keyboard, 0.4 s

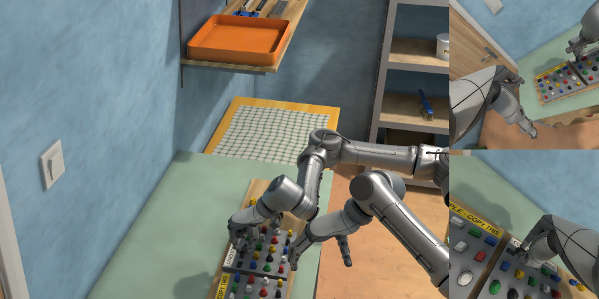R 56 1089 1311, 1 100 1, -97 1 25, 1, tips 16 37 134, 17 61 135, 7 48 68, -11 46 60. L 224 886 1032, 0 100 0, 100 0 -2, 104, tips 9 10 133, 25 -112 135, 6 -113 135, -11 -113 131. Base. Camera 1164, 0 50 86, 100 -1 0

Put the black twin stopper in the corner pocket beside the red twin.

R> a4 f20 s9 x1 L> w1
